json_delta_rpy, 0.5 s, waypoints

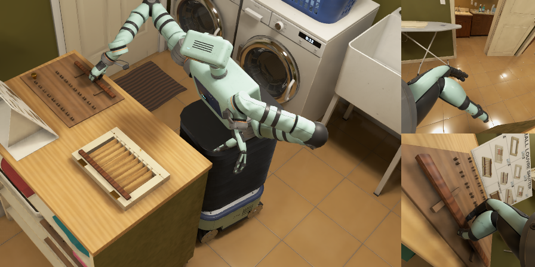R 485 -417 24, 6 -34 -94, 98 18 0, 10, tips 13 23 104, 13 54 106, 6 37 62. L 370 397 256, 72 2 -69, 26 -93 25, 81, tips 13 10 103, 18 -89 104, 3 -89 105. Base. Camera 1101 1128 1505, -43 -52 -74, -83 55 10

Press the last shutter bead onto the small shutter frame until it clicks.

{"right": {"position": {"x": 0.3, "y": -0.2, "z": 14.2}, "rotation": {"roll": 0.5, "pitch": 0.0, "yaw": -0.4}, "grip": 0.00, "thumb": {"thumb_x": 1.0, "thumb_y": 14.0, "thumb_z": -3.9}, "index": {"index_x": 2.1, "index_y": -14.7, "index_z": -4.7}, "middle": {"middle_x": 0.0, "middle_y": 0.0, "middle_z": -3.0}}, "left": {"position": {"x": 0.1, "y": -0.3, "z": 0.0}}, "base": {"forward": -0.1, "left": 0.9, "turn_left": 0.0}}
